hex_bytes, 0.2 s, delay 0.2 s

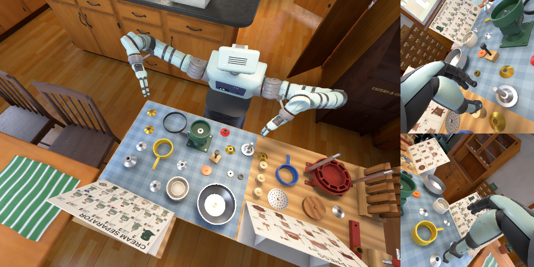R -230 649 573, 9 94 -33, 25 -34 -90, 81, tips 13 -10 103, 18 89 104, 3 90 105. L 347 753 413, 1 100 1, 77 -1 64, 33, tips 13 -16 105, 20 -62 106, 5 -62 105. Base. Camera 970, 3 88 47, 100 -3 0

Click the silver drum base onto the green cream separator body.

80080080080080080000080080080080080080080080080083875A97F7EF7FC979D8C8067A17E87F98307ED80082E7F3800800800
